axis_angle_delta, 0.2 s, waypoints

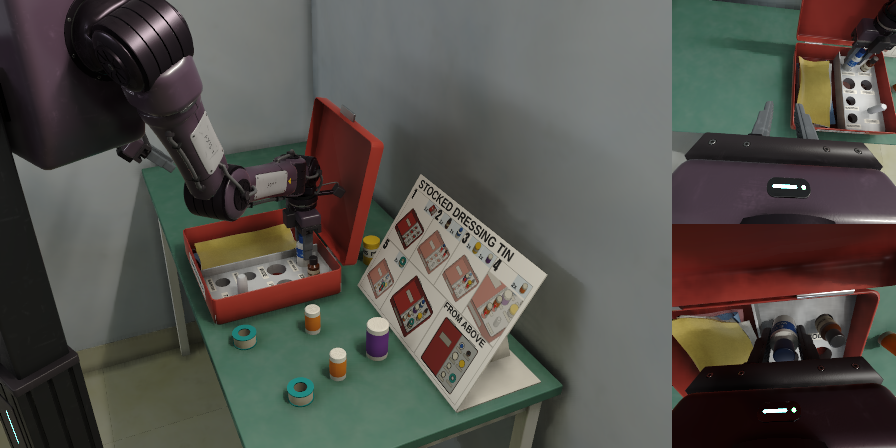R 514 -70 67, 0 0 -100, -44 -90 1, 35. L 392 259 237, 64 -31 -71, -44 -90 0, 30. Base. Camera -375 -934 868, 65 56 -51, 65 -76 0

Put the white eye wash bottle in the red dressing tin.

right position: 0.0 0.0 -0.1; gripper: 0.0
left position: 0.0 0.0 0.0
base: 0.0 0.0 0.0
